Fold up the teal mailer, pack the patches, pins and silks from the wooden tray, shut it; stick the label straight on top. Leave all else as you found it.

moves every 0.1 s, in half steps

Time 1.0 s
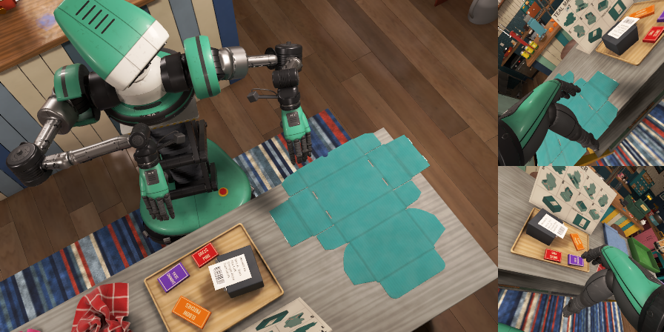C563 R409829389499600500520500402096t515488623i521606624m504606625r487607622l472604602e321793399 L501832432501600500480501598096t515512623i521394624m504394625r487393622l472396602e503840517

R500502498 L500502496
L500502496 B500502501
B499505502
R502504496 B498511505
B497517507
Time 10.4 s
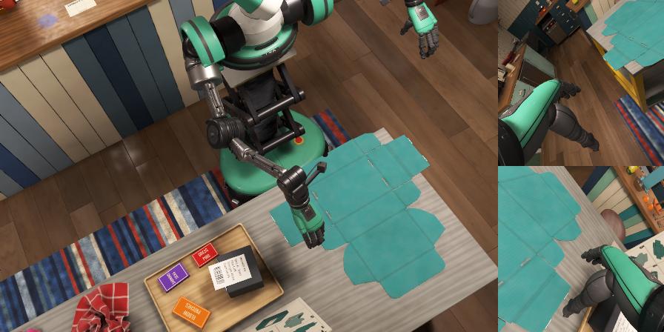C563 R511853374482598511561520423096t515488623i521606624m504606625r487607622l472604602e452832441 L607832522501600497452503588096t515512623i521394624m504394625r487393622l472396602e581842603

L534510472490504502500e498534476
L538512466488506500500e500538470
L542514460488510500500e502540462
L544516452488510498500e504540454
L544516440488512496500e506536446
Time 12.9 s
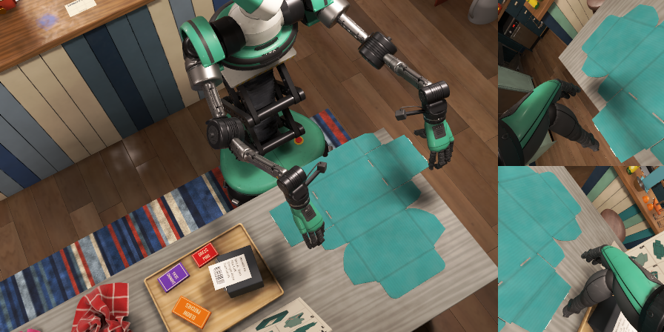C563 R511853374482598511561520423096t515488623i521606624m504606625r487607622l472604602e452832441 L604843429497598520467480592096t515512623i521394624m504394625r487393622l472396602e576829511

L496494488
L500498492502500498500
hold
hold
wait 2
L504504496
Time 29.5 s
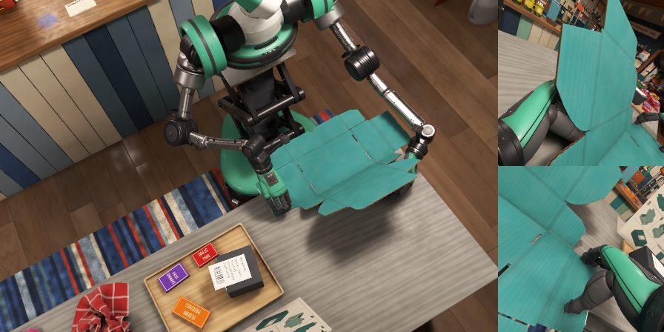C563 R490882410501600498551498414091t515493624i521599625m504598624r488599622l472599605e408867465 L575873415409531473475508596047t515484625i521423626m504422625r488422622l472420609e567854517

Rt501504501 L476464534484512484500
Rm500503503 L468466544482512480500l501500501
L468478548482510478500
Rt501505502 L468490546480508476500t501502500
Rm499503502 L476498534484506480500
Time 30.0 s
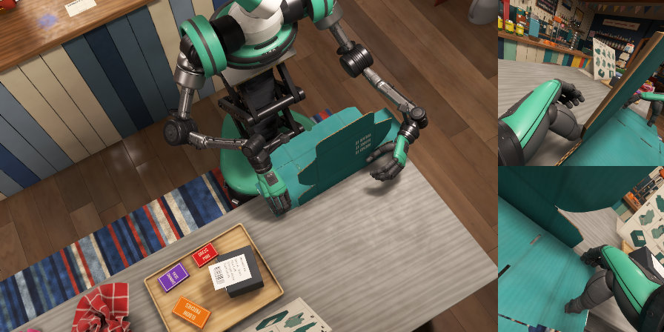C563 R490881410501600498551497414091t513493624i521599625m505598625r488599622l472599605e408867465 L567865428415546475487528595045t514482624i521423626m504422625r488422622l472420610e565867530

Rm499504502 L488502512t502503500
Rt504505501 L498504496498502498500
Rt503503501m499502501 Lt502504500
Rt502507502i500497501m499499500
Rt502512502i500494501m499498500 L500506494500498500500t502504500
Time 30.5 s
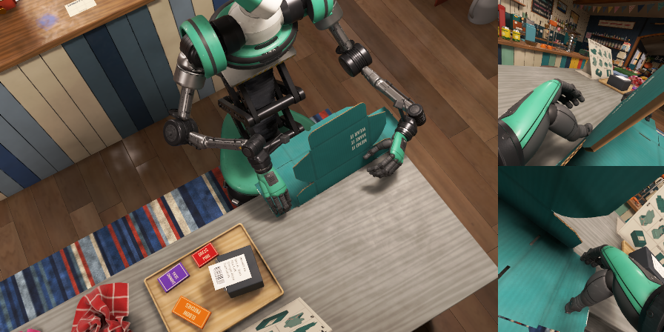C563 R490882410501600498551497414090t513493624i521599626m505598625r488599622l472599605e407867465 L566865430416547475489531595046t514483624i521423626m504422625r488422622l473420610e564869533

Rt502514502i500493501m499497500 L492508512492496492500
Rt502516503i500494501 L480514532486494482500
Rt503515502 L476524538484496480500
Rt503512502i500497500m499498501 L478530532486496482500
Rt503509501i500498500 L486526514492498490500
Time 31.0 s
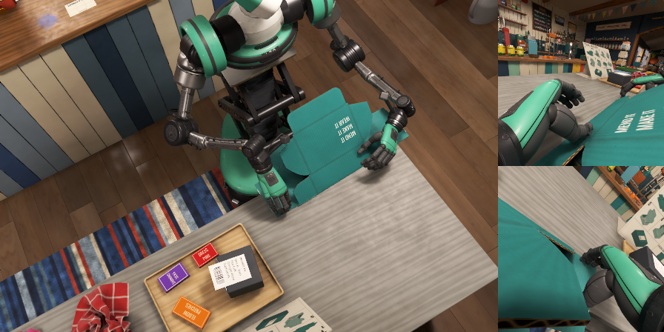C563 R490882410501600499551498414089t512494624i521597626m505598624r488599622l472599605e408867464 L561868438424555465490543590044t516481624i521423626m504422625r488422622l473420610e560875543

Rm499498501 Lt501505500
Rt503507501i500499500m499499501
Rt503506501i500500501 L498512492t500509501
Rt503505501i500501500m499500501
Lt499510501
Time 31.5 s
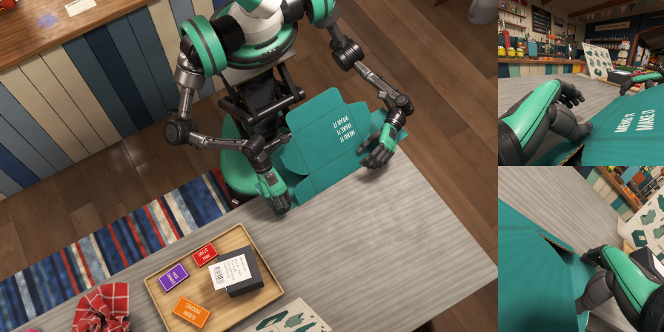C563 R490882410501600499551498414090t512493623i521597626m505599624r488599622l472599605e408867465 L561869438424556465491543590043t516481624i521423626m504422625r488422622l473420610e559876545

Rt503504501 Lt499511501
Rt503503501 L498518494
L498528496t499511501
L496538496t498512501
L494546496502500500500t497514500
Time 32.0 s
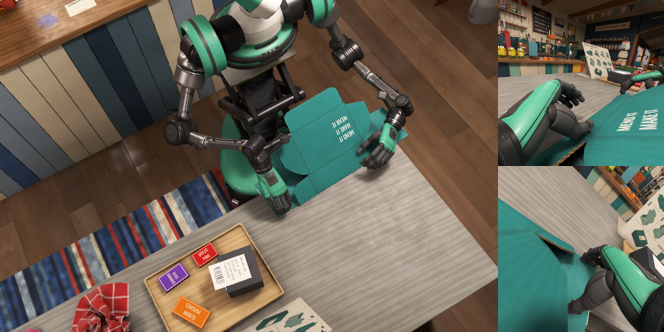C563 R490882410501600499551498414090t512493624i521597626m505599624r488599622l472599605e408867465 L561870439424555465491544589039t520477624i521423626m504422625r488422622l473420610e559876545

Ri500502500 L492544496t494517500
L492538496t492521500
Lt489524500
Rt503502501 Lt488526500
Lt486528499
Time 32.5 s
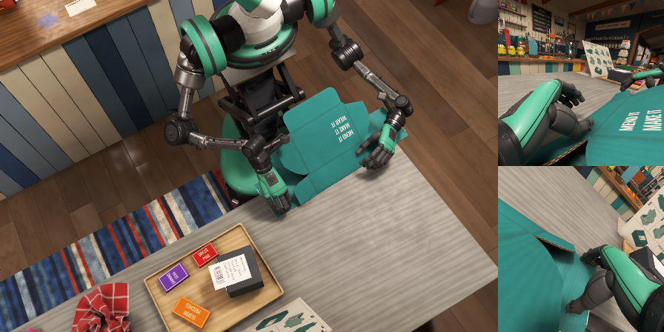C563 R490882410501600499551499414090t512493624i521598626m505599624r488599622l472599605e408867464 L561872439425556465491543590037t522475624i521423626m504422625r488422622l473420610e559877546

Lt485530499
Lt484531498
Lt483531497
Lt482532497
Lt482532496
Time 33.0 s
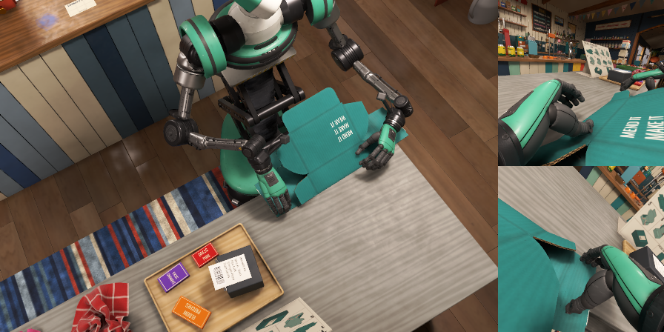C563 R490882410501600499551499414090t512493624i521598626m505598624r488599622l472599605e408867464 L561871439424556466491543590040t519478624i521423626m504422625r488422622l473420610e559877546

Lt482531496
L496536496t482530496
Lt482527496
Lt482526496
Lt482524496
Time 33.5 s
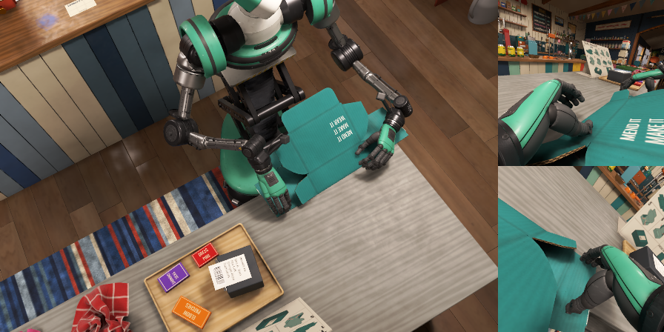C563 R490882410501600499551499414090t512493624i521598626m505599624r488599622l472599605e408867464 L560871439424556466491543590041t517478624i521423626m504422625r488422622l473420610e559877546

Lt482522496
Lt483520496
Lt483517496
Lt483515496
hold
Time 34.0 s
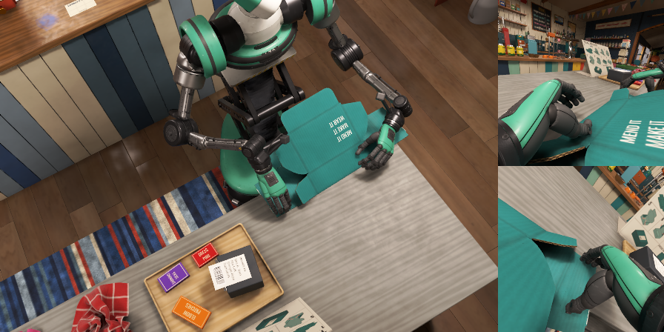C563 R490882410501600499551499414090t512493624i521598626m505599624r488599622l472599605e408867464 L560871439425556466491542590039t517476622i521423626m504422625r488422622l473420610e559877546

hold
hold
hold
hold
Lt484517498
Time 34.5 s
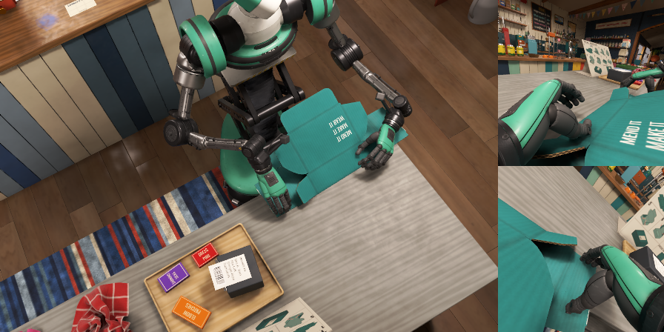C563 R490882410501600499551499414090t512493624i521598626m505599624r488599622l472599605e408867464 L560872439425556466491542590039t517477622i521423626m504422625r488422622l473420610e559877546

hold
hold
hold
hold
hold
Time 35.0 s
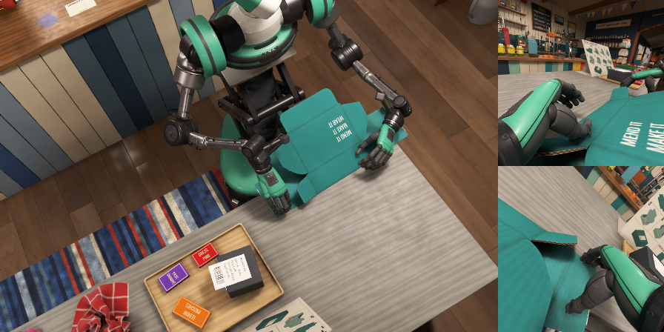C563 R490882410501600499551499414090t512493624i521598626m505599624r488599622l472599605e408867464 L560872439425556466491542590040t517477622i521423626m504422625r488422622l473420610e559877546

Lt485516498
hold
hold
hold
hold
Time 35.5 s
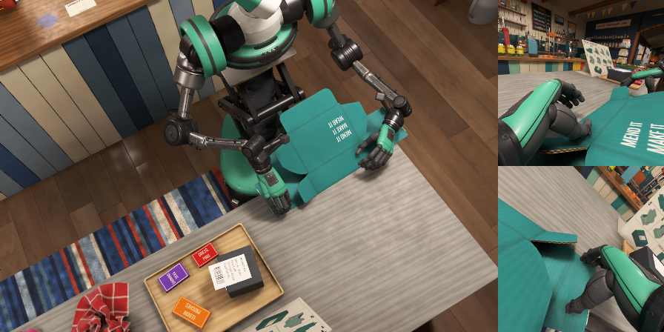C563 R490882410501600499551499414090t512493624i521598626m505599624r488599622l472599605e408867464 L560872439425556466491542590040t517477622i521423626m504422625r488422622l473420610e559877546

hold
hold
hold
Lt486516499
hold
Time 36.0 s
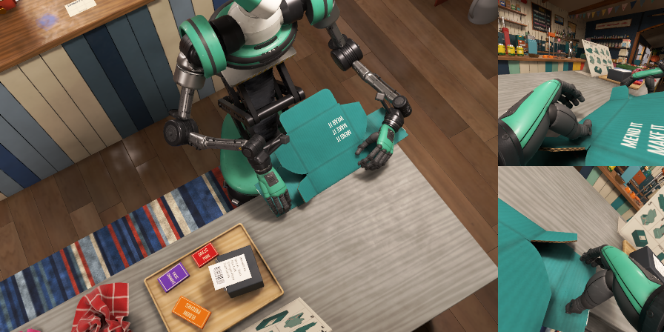C563 R490882410501600499551499414090t512493624i521598626m505599624r488599622l472599605e408867464 L560872439425556466491542590040t517478622i521423626m504422625r488422622l473420610e559877546

Lt486516499
hold
hold
hold
hold
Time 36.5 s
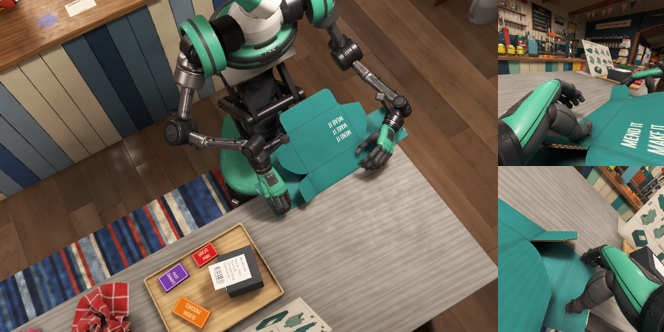C563 R490882410501600499551499414090t512493624i521598626m505599624r488599622l472599605e408867464 L560872439425556466491542590041t517478622i521423626m504422625r488422622l472420610e558877546

hold
hold
hold
hold
hold
hold
hold
Lt486516498
hold
hold
hold
Lt486517499
hold
hold
hold
hold
hold
hold
Lt487517499
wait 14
Lt486517499
hold
hold
L504516494498500502500
L508498488500500504500
L514484482504498510500
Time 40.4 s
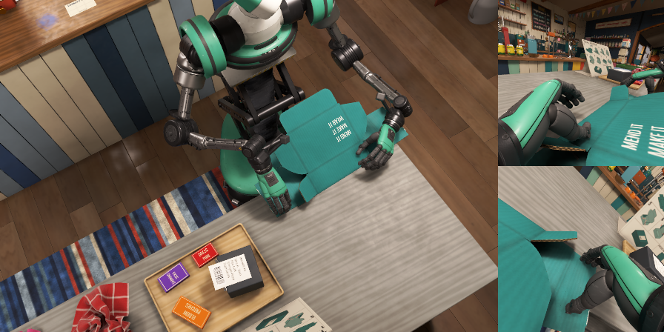C563 R490882410501600499551499414090t512493624i521598626m505599624r488599622l472599605e408867464 L560871439425556466491542590043t513481622i521423626m504422625r488422622l472420610e559877545

L520474474506496514500t494511499
L528480460512496522500t499506500
L536490444520494528500t503502500
L544506434524492530500t505499501
L546518432524490530500t507494503
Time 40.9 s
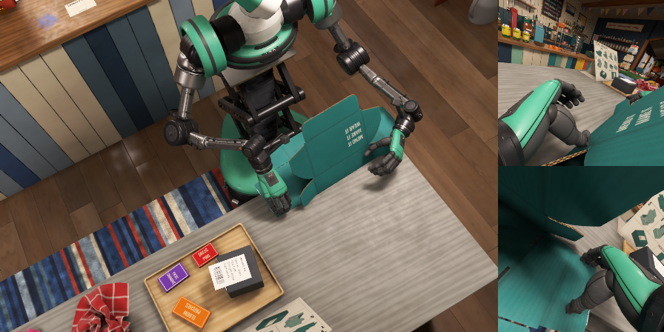C563 R490882410501600499551498414090t512493624i521598626m505598624r488599622l472599605e408867464 L567865430416545469480527594055t508493621i521423626m504422625r488422622l472420610e563870535

L532520450516494520500t507492503
Lt505493502
L506508490502498502500
Lt501498500
hold
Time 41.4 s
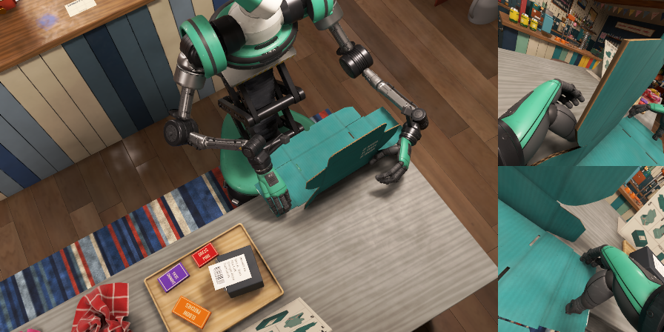C563 R490882410501600499551498414090t512493624i521598626m505598624r488599622l472599605e408867464 L570866424413538470476519595048t514485624i521423626m504422625r488422622l472420610e564867530

hold
hold
L502510490
hold
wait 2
R500492500502486502500 L532502494506498492500
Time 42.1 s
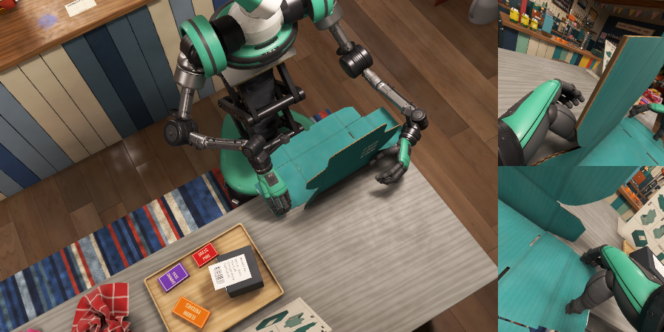C563 R490882410501600499551498414090t512493624i521598626m505598624r488599622l472599605e408867464 L570867424413538470475519595047t515484624i521423626m504422625r488422622l472420610e564867530

R504454504502470502500 L564498498512498484500
R518434516498456500500m500500501 L582496506514496480500
R530442534498448502500t501500500 L580500518514496480500
R542460546496444502500 L574504526514494478500
R550474550498442500500 L568506530514494478500
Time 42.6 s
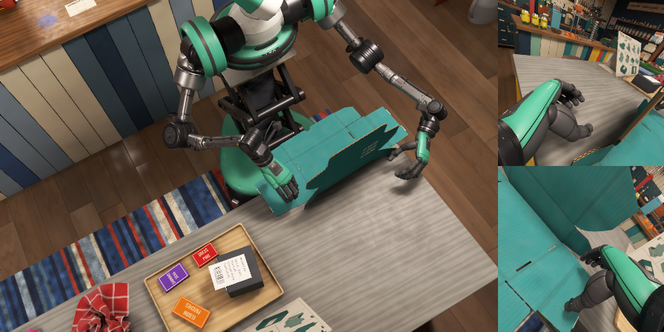C563 R493870415499600498576499435089t515495624i521599626m504599625r488599622l472599605e409862459 L586866427420553472475513596047t515484624i521423626m504422625r488422622l472420610e574859530

R558488550498442500500 L560514534514496478500
R562494546498442500500 L552516538514496480500
R566500542498442500500 L542518544514496480500
R568504538498442500500 L530524550514496478500
R568512530498444500500 L516526552514496476500
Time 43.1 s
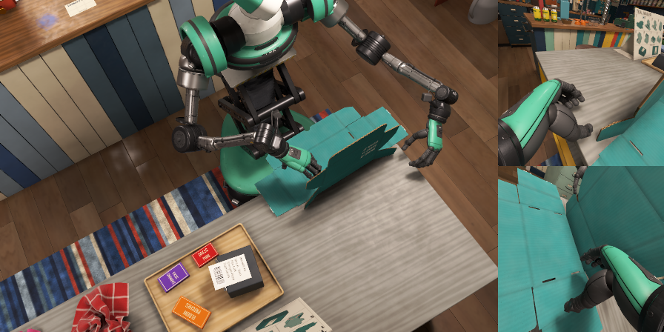C563 R510867428501600495599498485089t515495624i521599626m504599625r488599622l472599605e418861454 L599869439434571476472506596047t515484624i521423626m504422625r488422622l472420610e579858538

R566520522498446500500 L502528546516496476500
R558530514500450500500 L488526536514498478500
R548538508500456500500 L476524524514500482500
R530548502500466502500 L466520508510500486500
R518554498500474502500 L458516496508500486500
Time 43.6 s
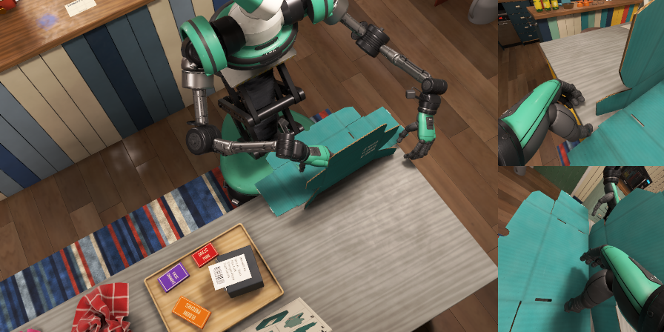C563 R523874432502600495597499525089t515495624i521599626m504599625r488599622l472599605e430860452 L596875448449584484470500595047t515484624i521423626m504422625r488422622l472420610e580862549

R508560498502478502500 L448514482508502488500
R506558496502482500500 L444510474506504490500
R504540498 L462508478
L484506490
Ri500501499
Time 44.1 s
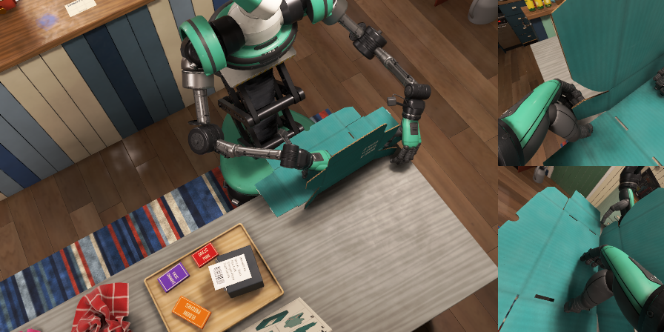C563 R524882432503600495593499537089t515494624i521598626m504598625r488599622l472599605e432861453 L586876445455588488472499596047t515484624i521423626m504422625r488422622l472420610e578863547

R500522496
Rm500503501
hold
hold
Rt500502500m501504501 L504502496
L504502498
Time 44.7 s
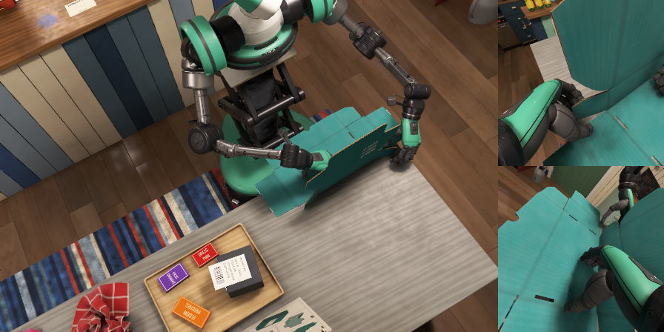C563 R525882432504600495593498537090t515494624i521599625m504597625r488599622l472599605e432861453 L586876445454588488472499596047t515484624i521423626m504422625r488422622l472420610e578863548

Rt500502501
Rt500503501m501505502
hold
hold
Rm500505501 L494500522504494490500e510500546
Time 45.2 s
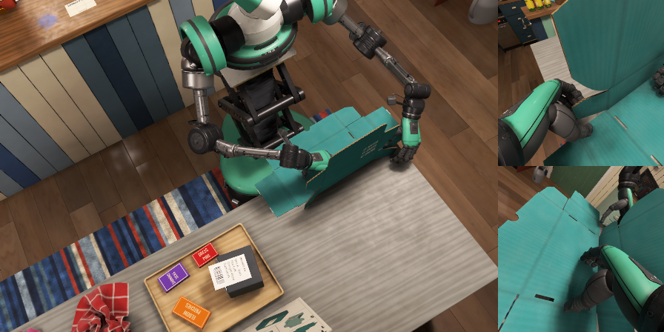C563 R524881432504600495593498537089t515495624i521599625m504598626r488599622l472599605e431861453 L586876445455588488471498596047t515484624i521423626m504422625r488422622l472420610e578863548

L484496550506488482500
Rm500506500 L474496562506486480500
Rt499502500 L468498554504488486500
Rm500506500 L462498544502492488500
L454500534500494488500
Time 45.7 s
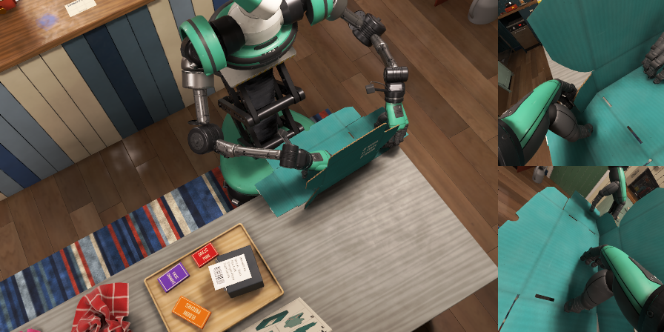C563 R524882432504600495593498537089t515494624i521599625m504598625r488599622l472599605e431861453 L578874459470594486461501592048t515484624i521420626m504422625r488422622l472420610e579864563

L446502522498492488500
Rt499502501 L442502510496492486500i500503499
Rm500507501 L440502496494490486500
L440502484492490484500i500503499
Rm500507500 L444502470490486484500
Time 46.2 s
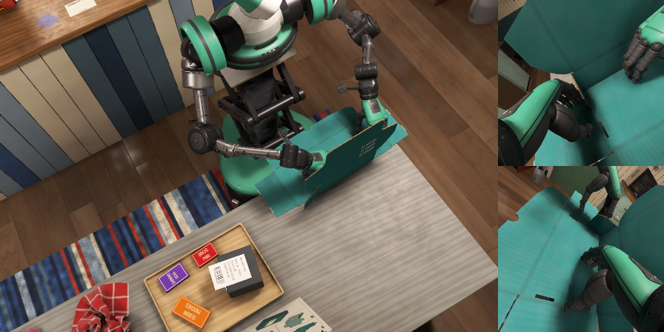C563 R524882432504600495593498537089t515495625i521599625m504598626r488599622l472599605e431861453 L565874461483597480455510589047t515484624i521423625m504422625r488422622l472420610e576868567

L448502458488484482500
Rm500508500 L458504446486482480500
L468508438488482478500i501500501
L480510436492482478500
L490510442494482482500i501499501
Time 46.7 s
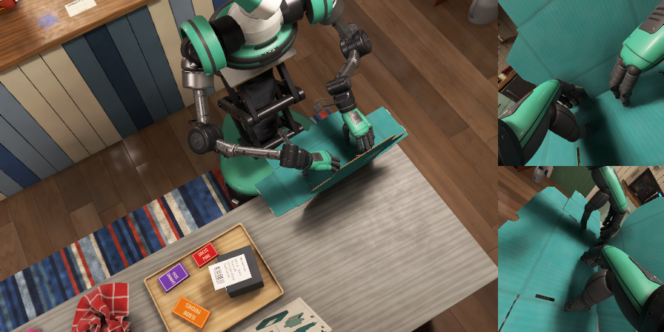C563 R524882432504600495593498537089t515495625i521599625m504598625r488599622l472599605e431861453 L556874449504595470445527579046t515484624i521424625m504422625r488422622l472420610e567873554

Rt500501500 L498508462496488488500
Rm500508500 L504508482i500498500
Rt500501499
L504506496m500499501
hold
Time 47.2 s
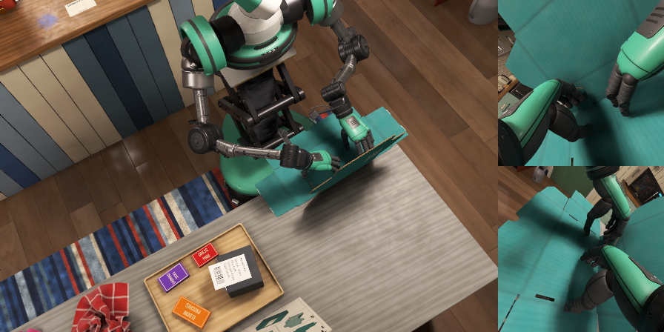C563 R524882432504600495593498537091t515494624i521599625m504601625r488599622l472599605e431861453 L556874444511594468442532575047t515484624i521422626m504423625r488422622l472420610e565874549

Lm500498501
hold
Rt500502501m501503501
Rm501502501 Lm500499500
hold
Rm501501501
hold
Rm500500501 Lm500499499
L502500498
Rm500499501 L498472510504500500500
